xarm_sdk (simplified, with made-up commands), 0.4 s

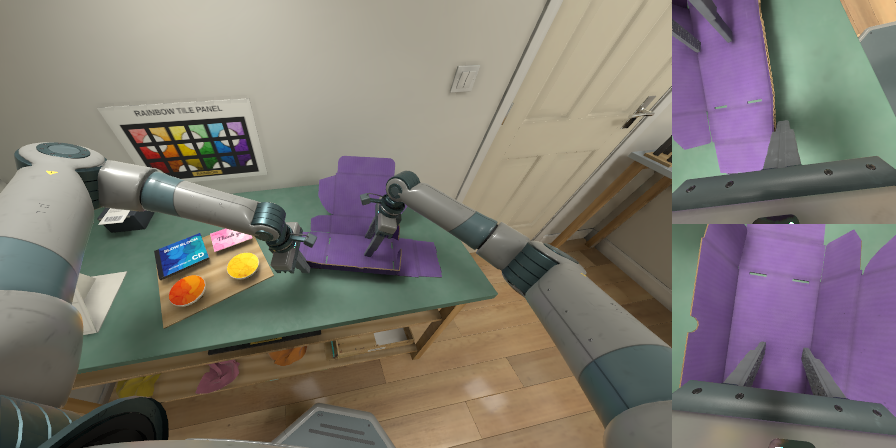R 662 -21 17, -1 25 -97, 100 4 0, 67. L 528 169 25, 19 -20 -96, -98 -4 -18, 0. Base. Head 9 46. Camera 132 13 653, 69 10 -72, 15 -99 0
right.set_servo_cartesian([662.1, -20.6, 17.3, 179.9, -14.6, 92.5])
right.set_gripper_position(445)
left.set_servo_cartesian([528.3, 169.1, 24.5, -169.2, -11.5, -89.9])
left.set_gripper_position(0)
base.move(0.0, 0.0, 0.0)
head.move(8.6, 45.8)

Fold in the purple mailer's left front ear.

right.set_servo_cartesian([661.8, -20.2, 7.8, 179.6, -14.7, 92.5])
right.set_gripper_position(443)
left.set_servo_cartesian([586.4, 136.3, 46.8, -177.2, -12.4, -88.3])
head.move(8.5, 45.8)
